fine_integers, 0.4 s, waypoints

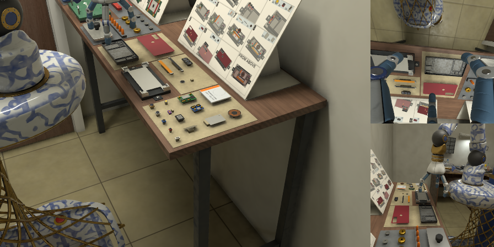R 360 168 918, 0 0 -100, 41 91 0, 128, tips 0 -72 147, 62 36 147, -62 36 147. Base. Camera 37 -980 1436, 36 72 -60, 89 -45 -2
36011,16795,91824,-6612,-30689,60,12795,0,-7194,14654,6230,3604,14652,-6236,3602,14651,0,0,0

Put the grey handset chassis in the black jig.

38110,21815,87053,-7733,-30468,-64,12770,0,-7202,14622,6220,3615,14699,-6223,3613,14698,-2,-5,-5
